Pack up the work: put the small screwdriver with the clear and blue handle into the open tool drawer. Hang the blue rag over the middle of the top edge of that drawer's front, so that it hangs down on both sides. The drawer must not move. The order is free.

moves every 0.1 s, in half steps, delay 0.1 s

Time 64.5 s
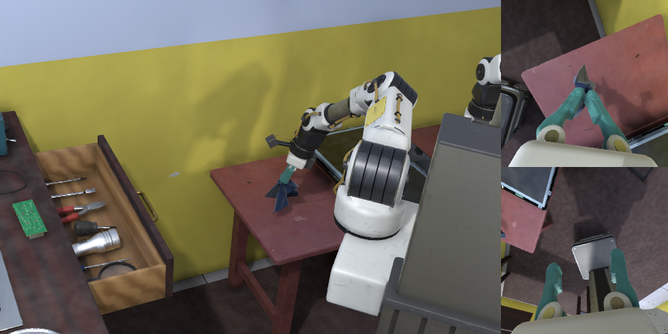C534 R645714592500600500595500467072e653625522 L546776640469595506519500598001e589678581

hold
hold
hold
hold
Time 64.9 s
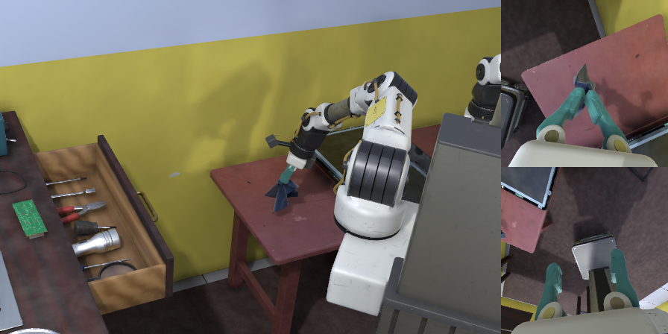C534 R645714592500600500595500467072e653625522 L546776640469595506519500598001e589678581

hold
hold
hold
hold
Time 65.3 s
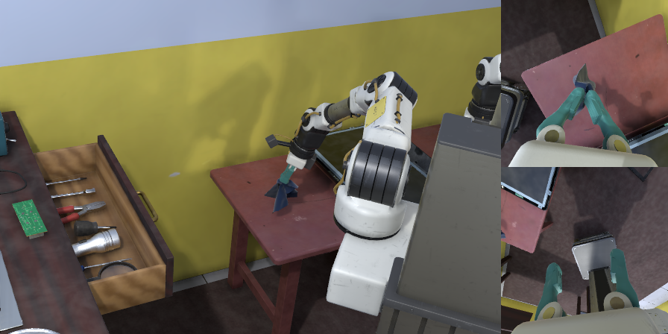C534 R645714592500600500595500467072e653625522 L546776640469595506519500598001e589678581

hold
hold
hold
L474478483500510500500
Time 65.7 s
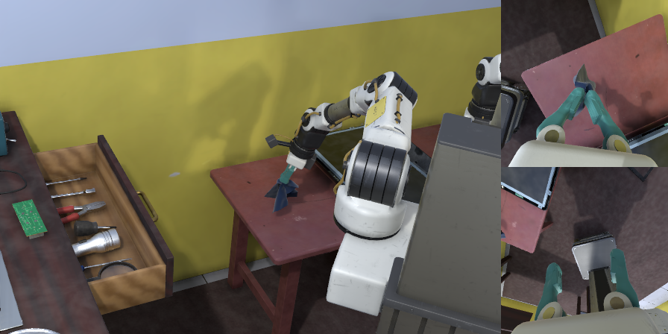C534 R645714592500600500595500467072e653625522 L546776640469595506519500598001e589678581

L450456467499518498500
L432442456497524500500
L425436454496526501500
L421434452497528500500
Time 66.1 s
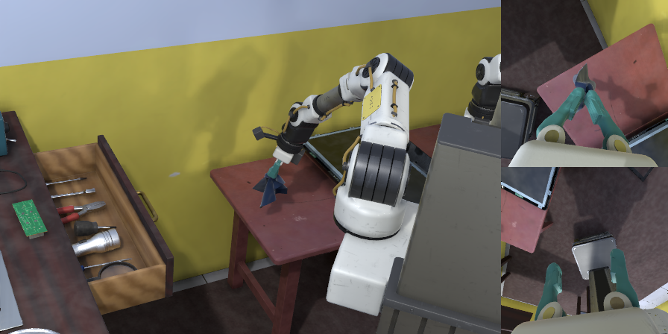C534 R645714592500600500595500467072e653625522 L535767633470595509532501595001e585667580

L421434450498528501500
L421434447497530503500
L423436445497530503500
L423438440497528503500
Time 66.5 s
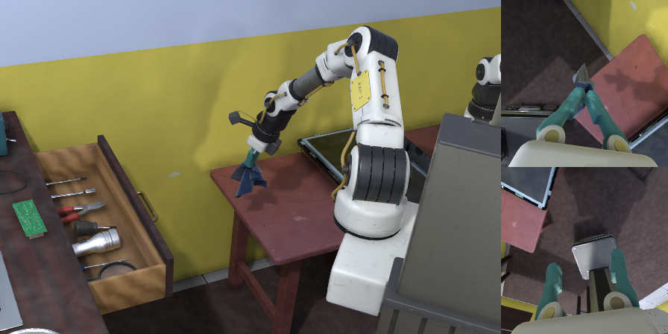C534 R645714592500600500595500467072e653625522 L521754625472595513549502587001e573651575

L425442436497528503500
L428444433497530503500
L428446430500530503500
L428448427500530503500
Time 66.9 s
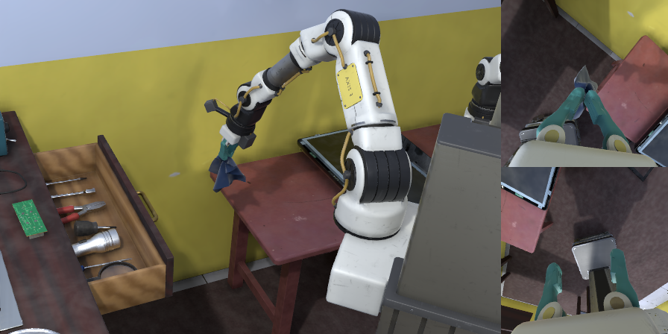C534 R645714592500600500595500467072e653625522 L505742612473595518567505575001e560638564

L430450423498530504500
L431452422498528504500
L433454421498528504500
L430460423498526504500
